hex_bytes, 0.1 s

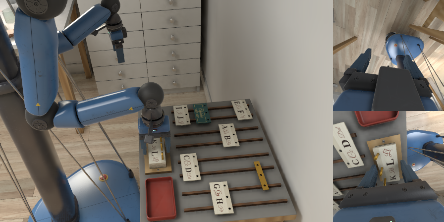R -77 835 763, 0 100 0, -100 0 -7, 66. L -249 789 1281, 0 100 0, 29 0 -96, 94. Base. Camera 880, -3 66 75, 100 5 0

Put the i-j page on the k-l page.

7C27DD79A8008008004D0800800800800800800000800800800
